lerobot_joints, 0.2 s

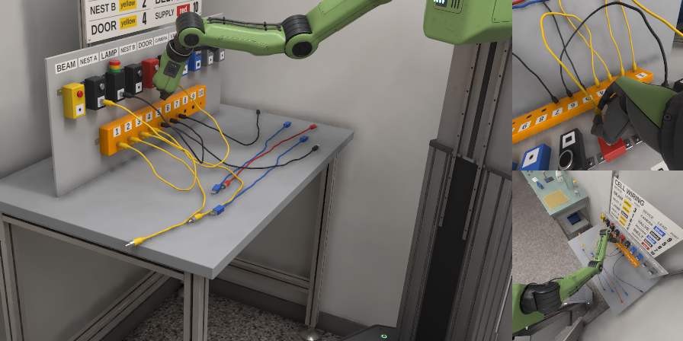R joints 32 35 62 -81 -77, 516 -593 210, -19 -89 -42, 49 28 -82, 3, tips 16 35 107, 19 59 108, 7 45 63, -10 43 56. Torso joints 893. Base. Camera 1233 895 676, -53 -75 -40, -83 55 6
{"j1.pos": 32.3, "j2.pos": 34.9, "j3.pos": 62.2, "j4.pos": -80.9, "j5.pos": -77.2, "grip.pos": 3, "thumb_x.pos": 15.8, "thumb_y.pos": 34.5, "thumb_z.pos": 106.6, "index_x.pos": 18.9, "index_y.pos": 58.9, "index_z.pos": 107.5, "middle_x.pos": 6.5, "middle_y.pos": 45.2, "middle_z.pos": 62.8, "ring_x.pos": -9.9, "ring_y.pos": 43.0, "ring_z.pos": 55.8, "t1.pos": 893.2, "forward.pos": 0.0, "left.pos": 0.0, "turn_left.pos": 0.0}

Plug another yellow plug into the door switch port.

{"j1.pos": 33.2, "j2.pos": 35.0, "j3.pos": 60.8, "j4.pos": -80.2, "j5.pos": -77.8, "grip.pos": 0, "thumb_x.pos": 17.2, "thumb_y.pos": 42.8, "thumb_z.pos": 103.1, "index_x.pos": 20.2, "index_y.pos": 50.3, "index_z.pos": 102.3, "middle_x.pos": 6.6, "middle_y.pos": 45.2, "middle_z.pos": 62.0, "ring_x.pos": -9.9, "ring_y.pos": 42.9, "ring_z.pos": 55.9, "t1.pos": 893.2, "forward.pos": 0.0, "left.pos": 0.0, "turn_left.pos": 0.0}
